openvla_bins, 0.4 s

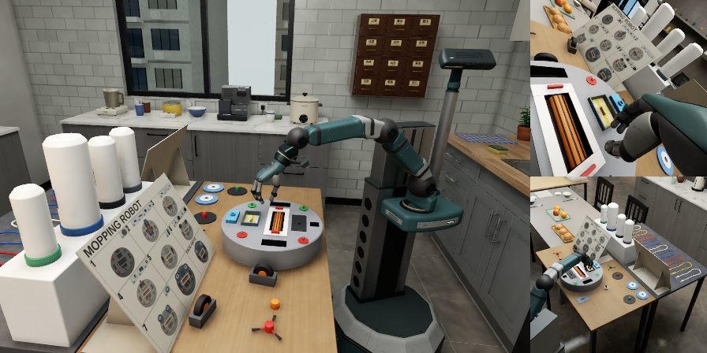R 5 78 1163, -3 93 37, -94 10 -32, 22, tips 15 28 124, 24 65 125, 7 66 125. Base. Camera 1495, 2 -93 -37

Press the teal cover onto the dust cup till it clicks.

128 128 128 128 128 128 59 128 128 128 128 128 128 128 128 128 26 120 160
